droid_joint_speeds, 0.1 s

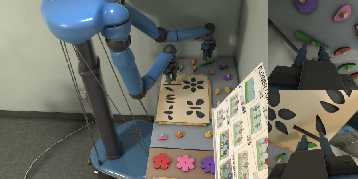R joints -44 5 107 0 -111 107, 351 47 67, 0 0 -100, -89 -46 0, 35. L joints 3 36 57 0 -93 -61, 641 240 54, -1 0 -100, -85 -52 1, 34. Torso joints 665. Base. Camera 133 -1282 1185, -1 76 -65, 99 -9 -13

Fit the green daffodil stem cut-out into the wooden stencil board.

[0.55, -0.52, 0.57, 0.00, -0.06, -0.55, 0.63, 0.01, 0.01, -0.03, 0.00, 0.02, 0.00, 0.64, 0.000, 0.000, 0.000, 0.00]
